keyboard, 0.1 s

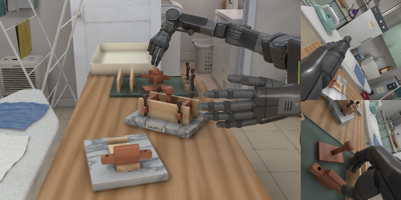R 26 402 1553, -33 94 -4, -25 -12 -96, 33, tips 15 23 124, 23 71 126, 6 71 125, -10 40 66, -21 39 59. L 171 222 700, -58 -6 81, 81 -14 57, 28, tips 55 -104 74, 26 -141 101, 5 -153 102, -17 -145 97, -40 -123 85. Base. Camera 506, 0 35 94, 100 0 0

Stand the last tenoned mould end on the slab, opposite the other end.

-
